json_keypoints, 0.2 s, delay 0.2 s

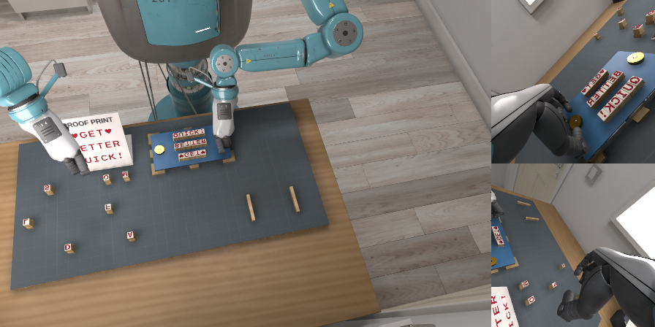R 480 -272 184, 0 0 -100, 91 41 0, 21, tips 17 22 106, 17 72 107, 6 44 74. L 407 47 39, 0 -1 -100, -99 12 0, 21, tips 16 -21 107, 17 -72 108, 7 -43 74. Base. Camera 868 -30 876, -41 14 -90, 22 97 5
{"right": {"points": [480.1, -271.4, 304.3, 461.2, -280.0, 184.3, 499.0, -263.0, 184.3], "thumb": [16.9, 21.5, 106.2], "index": [16.9, 72.2, 107.2], "middle": [6.5, 43.7, 74.2]}, "left": {"points": [406.9, 48.2, 158.6, 385.9, 49.8, 38.7, 427.1, 45.0, 38.6], "thumb": [16.3, -21.3, 106.8], "index": [16.7, -72.3, 107.6], "middle": [6.6, -43.3, 73.9]}, "base": [0.0, 0.0, 0.000]}

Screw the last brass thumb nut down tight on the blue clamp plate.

{"right": {"points": [480.1, -271.3, 304.5, 461.2, -279.9, 184.5, 499.1, -262.9, 184.5], "thumb": [16.6, 20.9, 106.4], "index": [16.9, 72.4, 107.3], "middle": [5.7, 43.1, 73.9]}, "left": {"points": [407.0, 47.4, 149.6, 385.7, 49.5, 29.6, 427.7, 45.7, 29.5], "thumb": [16.2, -21.3, 106.8], "index": [16.2, -72.1, 107.7], "middle": [6.6, -43.3, 74.0]}}
